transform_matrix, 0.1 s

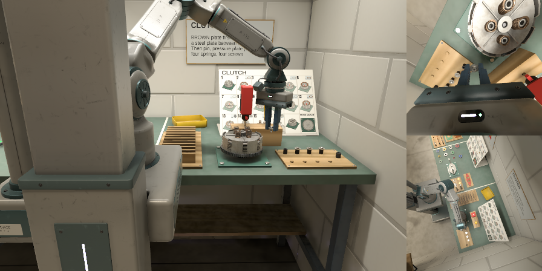R 351 -424 887, 0 -1 -100, 70 71 -1, 19. Base. Camera -573 -177 1155, 95 -2 -31, -1 -100 1
matrix: -0.714 0.701 0.001 0.351 0.700 0.714 -0.010 -0.424 -0.007 -0.006 -1.000 0.887; gripper: 0.019
base: 0.000 0.000 0.000

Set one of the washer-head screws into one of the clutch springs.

matrix: -0.713 0.701 0.003 0.353 0.701 0.713 -0.001 -0.384 -0.003 0.001 -1.000 0.914; gripper: 0.000
base: 0.000 0.000 -0.001
